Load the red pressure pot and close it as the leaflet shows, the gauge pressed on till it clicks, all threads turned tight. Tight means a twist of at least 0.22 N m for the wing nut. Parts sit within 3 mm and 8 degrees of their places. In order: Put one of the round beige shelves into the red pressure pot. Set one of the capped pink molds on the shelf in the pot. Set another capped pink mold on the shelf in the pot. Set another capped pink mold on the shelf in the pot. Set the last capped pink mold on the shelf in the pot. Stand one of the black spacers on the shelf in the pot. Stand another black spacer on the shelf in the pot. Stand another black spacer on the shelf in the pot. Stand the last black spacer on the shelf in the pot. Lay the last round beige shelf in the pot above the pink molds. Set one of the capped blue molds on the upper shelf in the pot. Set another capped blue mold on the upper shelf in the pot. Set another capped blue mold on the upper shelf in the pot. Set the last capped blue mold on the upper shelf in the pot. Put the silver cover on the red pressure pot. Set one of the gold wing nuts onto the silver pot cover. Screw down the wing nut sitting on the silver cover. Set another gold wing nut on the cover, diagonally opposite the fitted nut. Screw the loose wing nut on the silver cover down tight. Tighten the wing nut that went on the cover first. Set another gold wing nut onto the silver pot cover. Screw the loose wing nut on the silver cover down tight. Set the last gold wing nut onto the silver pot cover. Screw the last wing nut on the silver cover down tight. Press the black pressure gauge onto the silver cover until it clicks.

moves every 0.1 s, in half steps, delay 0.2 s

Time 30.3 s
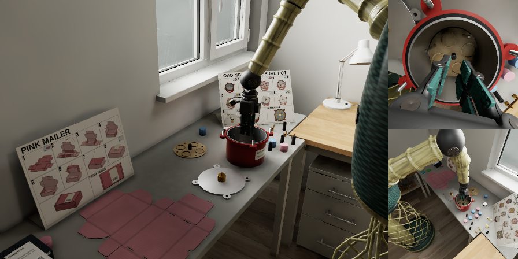C526 R557665592500600500549500587022e614500587

R499480499e511490499
hold
R500500500
hold
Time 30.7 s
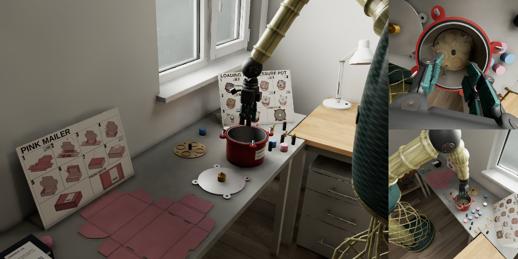C526 R557654592500600500548500588048e621494586

hold
hold
hold
B500500501
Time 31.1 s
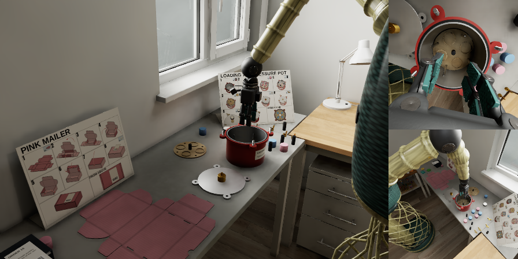C526 R557655592500600500548500588048e621494586

B500500511
B500500527
R496498496 B500500540
B500500541
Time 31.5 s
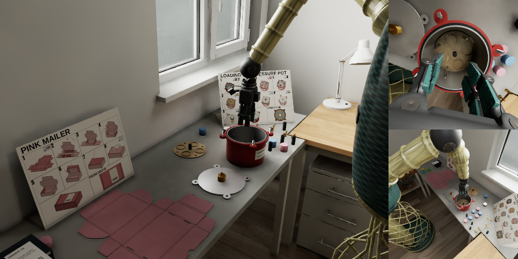C526 R554655590500600500546500589048e619494586

B500500529
B502500512
R509498502 B512500502
R504502504 B526500501
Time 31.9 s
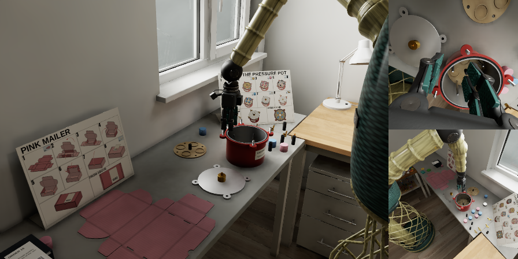C526 R536654580500600500537500593048e601494582

B539500502
B546500503
B549500504
B546500504
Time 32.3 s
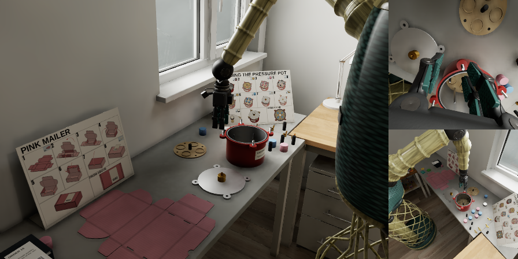C526 R524655584500600500537500593048e590494585

B536500503
B523500502
hold
hold
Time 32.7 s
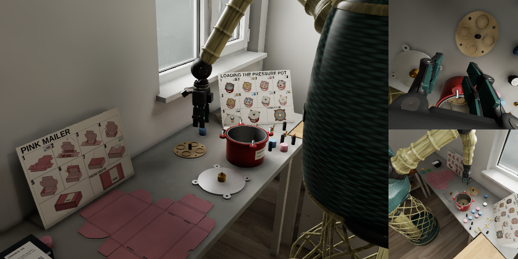C526 R505655588500600500536500593048e570494591

hold
hold
hold
hold
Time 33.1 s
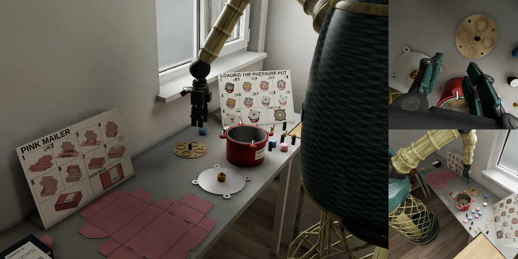C526 R504654588500600500536500593048e568494591

hold
hold
hold
hold
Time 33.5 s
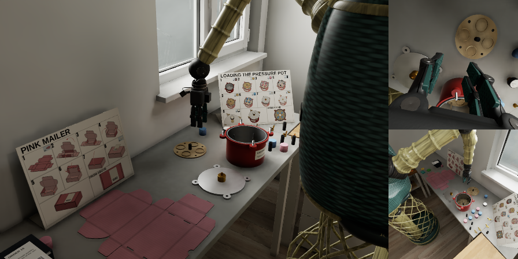C526 R504655588500600500536500593049e568494591

R489502488500498500500
R479502473500494500500
R459504450500488500500
R443506432500484500500e436506472
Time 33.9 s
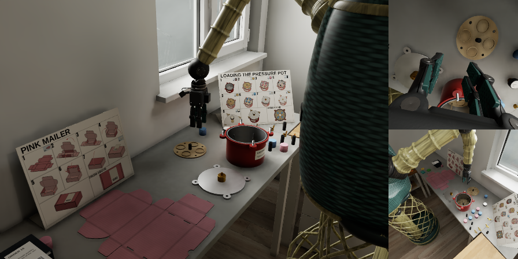C526 R503655587500600500535500594048e567494591

R434508421500482500500e427508467
R432508420500480500500e426510463
R432508420500480500500e427512461
R431508419500480500500e430518461
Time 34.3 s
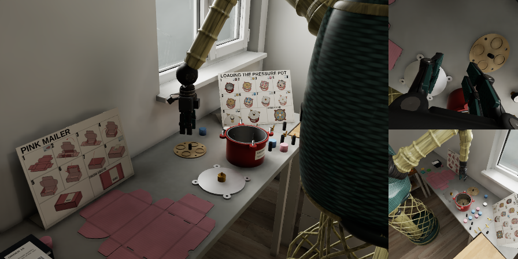C526 R490657572500600500523500597048e553495585

R431508419500480503500e434516460
R432510420500480503500e437518459
R432508420500480500500e438520458
R432508420500480500500e440522456
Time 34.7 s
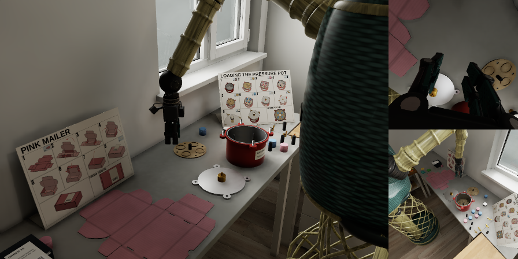C526 R475659554500600500507500600048e537498576

R431508419499480501500e442524456
R431510419499480501500e445524456
R432510420499480501500e447526455
R432508420500480500500e448530456
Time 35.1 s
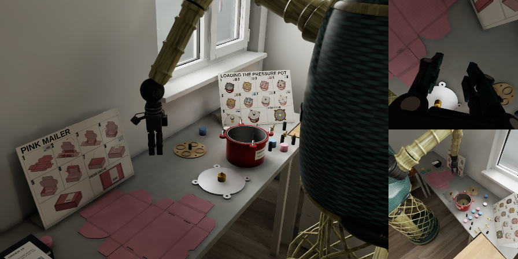C526 R460661537500600500492500600049e524503566

R432510420500480500500e449534455
R431510419499480501500e451536453
R431510419500482503500e452538452
R432508420501482501500
